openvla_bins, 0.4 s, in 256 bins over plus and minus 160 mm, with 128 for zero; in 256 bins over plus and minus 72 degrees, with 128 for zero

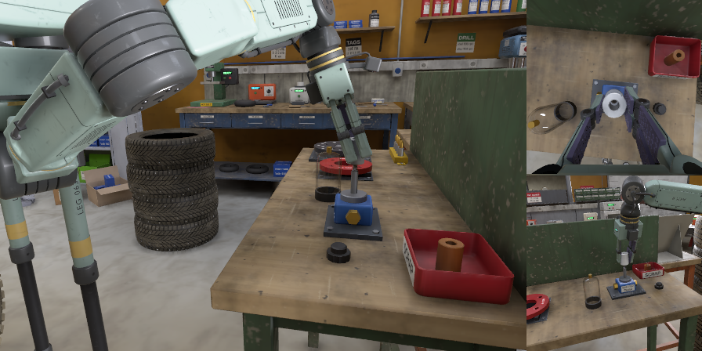R 166 -51 653, 37 91 20, -14 27 -95, 31. Camera 1157, -2 -96 -27

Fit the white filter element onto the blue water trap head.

128 143 132 128 128 128 58
